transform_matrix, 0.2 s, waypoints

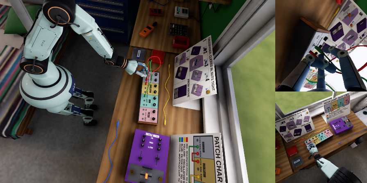R 589 -28 976, 86 -18 -48, 47 -10 88, 24, tips 0 28 103, 13 8 147, -13 8 147. Base. Camera 434 -517 1759, 10 42 -90, 99 -10 6
matrix: 0.207 0.474 0.856 0.589 0.978 -0.098 -0.183 -0.028 -0.003 0.875 -0.484 0.976; gripper: 0.024; thumb: 0.000 0.028 0.103; index: 0.013 0.008 0.147; middle: -0.013 0.008 0.147
base: 0.000 0.000 0.000

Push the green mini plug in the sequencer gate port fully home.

gripper: 0.003; index: 0.006 0.003 0.145; middle: -0.005 0.003 0.145
